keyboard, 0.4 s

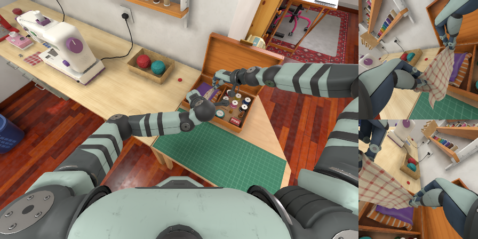R 170 543 468, -19 98 11, -60 -20 77, 0, tips 13 31 107, 15 42 105, 6 41 107, -9 36 47. L 80 544 375, 18 95 26, 45 15 -88, 0, tips 13 -32 106, 22 -40 105, 5 -40 106, -8 -36 47. Base. Head 0 62. Camera 1466, 0 89 46, 100 0 0

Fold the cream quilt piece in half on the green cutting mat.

R> a13 r1 s66 k4 e6 j1 L> a27 s50 e5 j1
